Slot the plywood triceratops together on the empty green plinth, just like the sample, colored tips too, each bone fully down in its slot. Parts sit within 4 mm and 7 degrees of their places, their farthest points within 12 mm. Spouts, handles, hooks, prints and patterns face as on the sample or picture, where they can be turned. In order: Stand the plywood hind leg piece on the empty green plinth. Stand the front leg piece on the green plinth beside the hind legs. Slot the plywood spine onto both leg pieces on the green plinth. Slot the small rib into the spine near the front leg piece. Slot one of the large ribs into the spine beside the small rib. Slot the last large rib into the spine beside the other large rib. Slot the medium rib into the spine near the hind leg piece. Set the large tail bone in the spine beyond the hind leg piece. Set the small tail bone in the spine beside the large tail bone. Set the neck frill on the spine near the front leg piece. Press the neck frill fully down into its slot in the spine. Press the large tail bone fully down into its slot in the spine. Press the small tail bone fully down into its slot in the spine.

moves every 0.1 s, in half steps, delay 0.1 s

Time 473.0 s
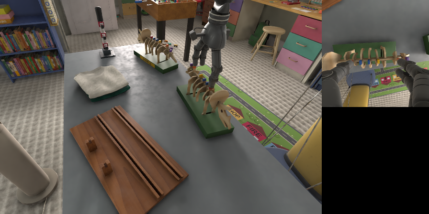C542 R545587399499600505481495598117t500429677i515568678m485568678e558453492

R500518502500500498500
R500518502499498496500t500498499
R500518502500498498500i500499500
R502516500500500498500t500499500
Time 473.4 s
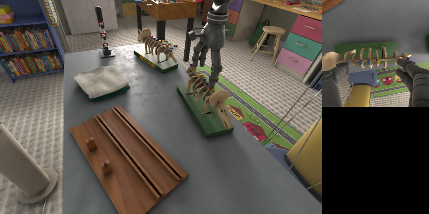C542 R545588400500600501481499598117t500428676i515568678m485568678e559454495

Ri500500501
Rt500500501i500499501
hold
Rt500500501
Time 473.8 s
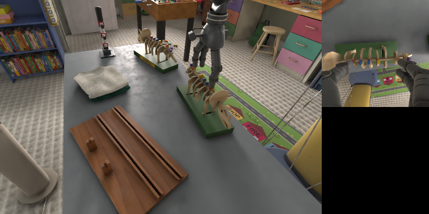C542 R545588400500600501481499598118t500428676i515569678m485568678e559455495

Rt500500501
Rt500501501
hold
R500514502
R500508500502498500500i500497501
R500502500t500501500
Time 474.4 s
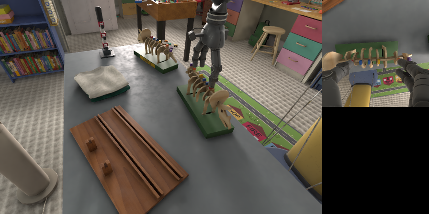C542 R545588400500600501481499598117t500429677i515569678m485568678e559455496

R500494500
R500488500498500500500
R500490498
R500496500t500498500i500502500m500502500
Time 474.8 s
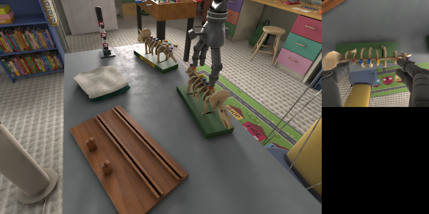C542 R545586400500600500481500598115t500430677i515567679m485568678e560454497

R498498509i500503499
R494498520e511492514
R494498526
R491500525i500501500
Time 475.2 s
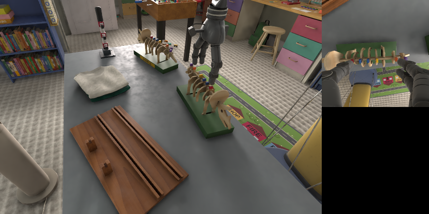C542 R544585402500600500481500598119t500428677i515570678m485570678e562453500

R493506522502502500500
R496510517
R498510509
hold
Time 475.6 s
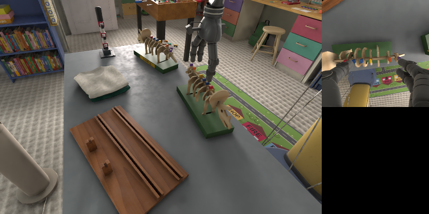C542 R543586406500600501482499598119t500428677i515570678m485570678e562454502

hold
hold
hold
R500506500502498502500
R500510500504498501500
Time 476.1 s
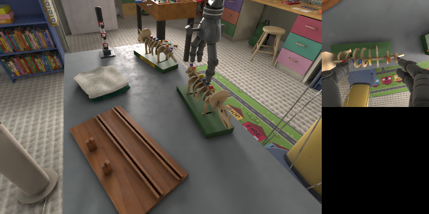C542 R543586406500600501481499598119t500428677i515570678m485570678e562454501

R500514498506498501500
R500516500506500501500
R500514500
R501518504500500500500
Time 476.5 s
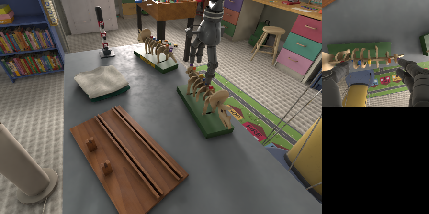C542 R543587406499600504481496598120t500428676i515570678m485570678e561454499

R501518504498500498500
R501518504500500498500t500501500
R500518502500500498500
R500518502500500498500
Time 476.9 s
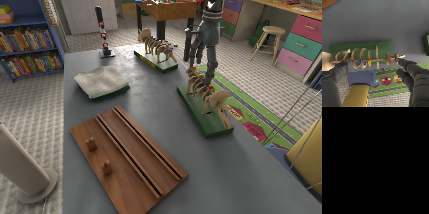C542 R543588406500600500480500598120t500428676i515571678m485570678e562456502

R500518502
Rt500502501
Ri500499500
hold
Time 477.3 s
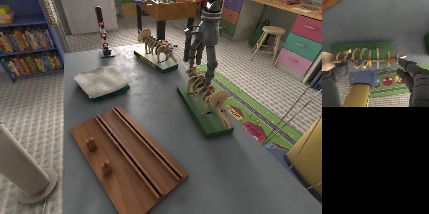C542 R543589406501600498480502598120t500428676i515571678m485570678e562457504

hold
R500516502502500500500t500502502
Re495520503
R501518504502500498500
R501518504500500498500i500499501e496530509
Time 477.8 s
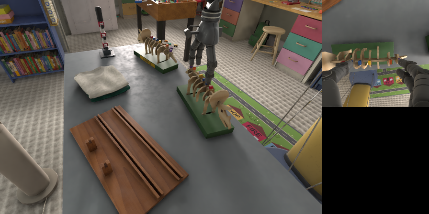C542 R543589406501600497480504598120t500428677i515570678m485570678e563460507

R500520502500500498500e496526509
R502520502500500498500t500502501
R500520502500500498500
R500520502500500498500
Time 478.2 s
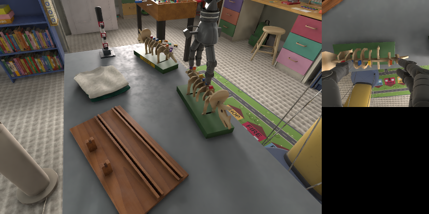C542 R543589406503600493480508598120t500428677i515570678m485570678e565464511

R500520502502500498500
R502520502502500498500
R502520502500500498500
R500520502t500503500
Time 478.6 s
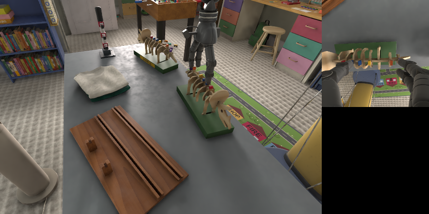C542 R543590406504599489481511597120t500428677i515571678m485570678e566466514

hold
hold
Ri500497501
R502518502t500503501
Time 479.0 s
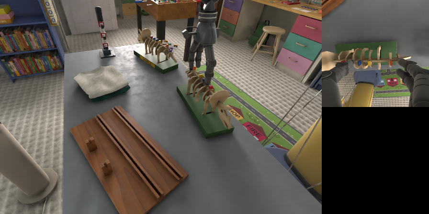C542 R543590407504599489481512597120t500428676i515571678m485570678e566466514

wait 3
R500510502
R501502504504498499500t500504502i500497501
R500492502502498500500
R500484500498498500500t500504501i500498500
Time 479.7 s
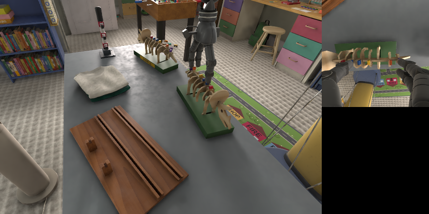C542 R543589407504599489480511597117t500430678i515569679m485570678e566465514

R500474500498500500500t500501500i500500499
R500466502t500498499i500501499
R500458500t500497499i500502500
R497454495502498498500i500502500e506466492
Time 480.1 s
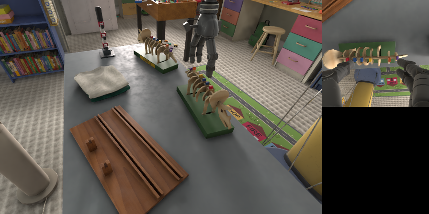C542 R543582407504599488480512597117t500430677i515569678m485570678e569463517

R482448473509494486500e477452444
R462444451515492474500
R454456435519490467500e431464362
R457470436519490467500e433476349
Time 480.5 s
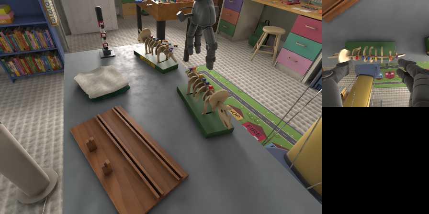C542 R537571399519598497477508597119t500429677i515570678m485570678e561454499

R459478440520490469500e438486348
R465482446517490474500e453476351
R471488455514492478500e470464361
R484492475509494488500e488468410
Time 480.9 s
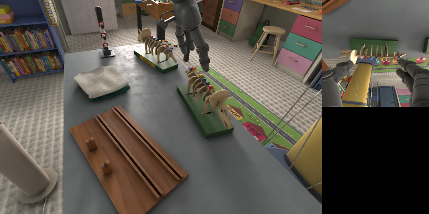C542 R531566388538592510471502596119t500429677i515570678m485570678e551449469

hold
hold
hold
hold
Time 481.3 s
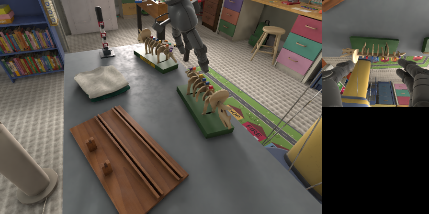C542 R530566387540591512470500595119t500429677i515570678m485570678e551447465

hold
hold
hold
hold
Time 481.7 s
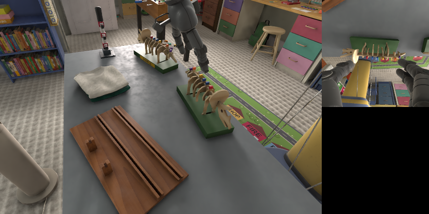C542 R530566387540591512470500595119t500429677i515570678m485570678e551447465

hold
hold
hold
hold
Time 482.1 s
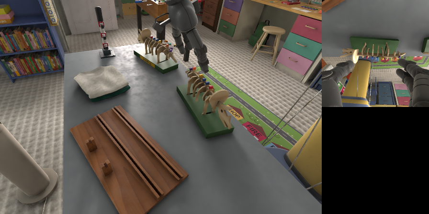C542 R530566387539591512470500595119t500429677i515570678m485570678e551447465

done
